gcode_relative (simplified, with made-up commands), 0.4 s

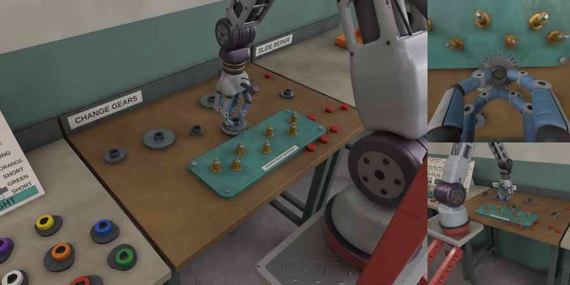R 728 -61 90, 1 0 -100, -2 100 0, 23, tips 18 -18 146, 18 21 146, -18 5 141, -18 -5 141. Base. Camera 169 477 608, 60 -50 -62, -64 -76 0

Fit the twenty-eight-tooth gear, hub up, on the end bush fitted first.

G91 G1 X-38.9 Y79.1 Z1.0 A0.0 B0.0 C0.0 S7.6
